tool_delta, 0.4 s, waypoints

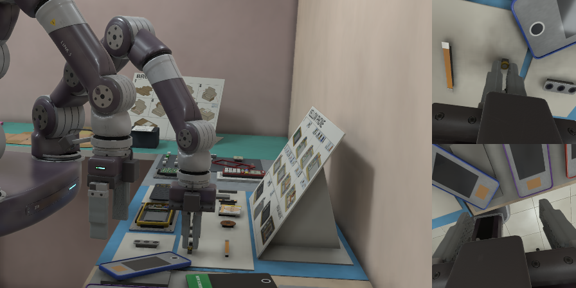R -168 333 963, 0 100 0, -18 0 -98, 94. L -31 431 1148, -1 100 -1, -100 0 2, 10. Base. Camera 455, 1 19 98, 100 -5 0

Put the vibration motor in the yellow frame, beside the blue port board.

R500499500500500500500 L491505482500499500499 B500500500
